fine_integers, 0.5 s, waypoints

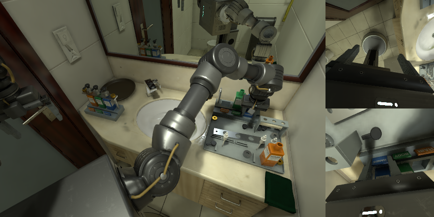R 144 -851 56, 10 -16 -98, 82 57 -1, 43. L 386 -23 343, 0 0 -100, 0 -100 0, 110. Base. Camera -101 -212 690, 62 -33 -71, -54 -84 -9
14385,-85067,5576,13835,26336,-1417,4313,38648,-2268,34281,-31406,1,2,11000,0,0,0

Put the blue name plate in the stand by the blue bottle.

14368,-85126,4821,13839,26332,-1432,3963,38647,-2257,34279,-31411,0,2,11000,4,1,1
